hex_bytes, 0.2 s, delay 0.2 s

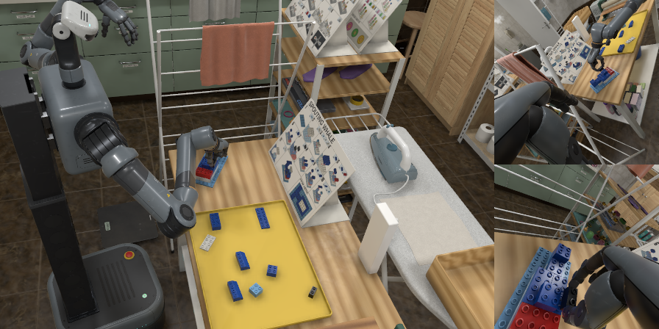R -39 1243 1352, -1 100 0, 49 0 87, 14, tips 17 25 123, 25 66 125, 6 45 63, -14 43 57. L -435 925 1671, 0 100 0, -93 0 38, 96, tips 17 13 122, 29 -106 123, 6 -107 125, -18 -107 121. Base. Camera 2129, 5 68 73, 100 -7 0

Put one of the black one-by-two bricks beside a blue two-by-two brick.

8087F783F800800800FE9800800800800800800800800800800800800800800800800800800000800800800800800800800800800800800800800800800
